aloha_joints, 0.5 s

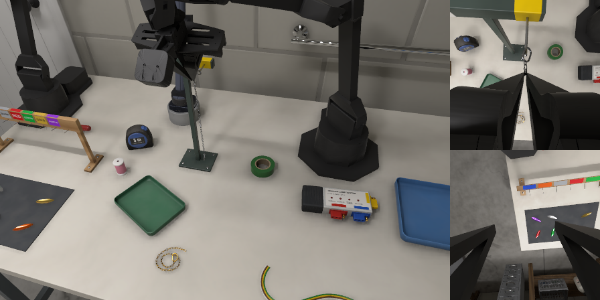R joints 0 -19 91 -1 109 3, 300 -471 322, -1 -1 -100, 6 100 -1, 66. L joints 49 13 58 17 121 56, 259 159 312, -33 0 -94, 1 100 -1, 3. Camera 757 384 626, -69 -24 -68, -28 96 -5
[0.861, 0.227, 1.012, 0.300, 2.104, 0.979, 0.04, 0.007, -0.336, 1.585, -0.015, 1.901, 0.059, 1.00]

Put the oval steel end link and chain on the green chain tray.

[0.827, 0.326, 0.834, 0.198, 2.058, 0.889, 0.01, 0.007, -0.336, 1.585, -0.015, 1.902, 0.059, 1.00]
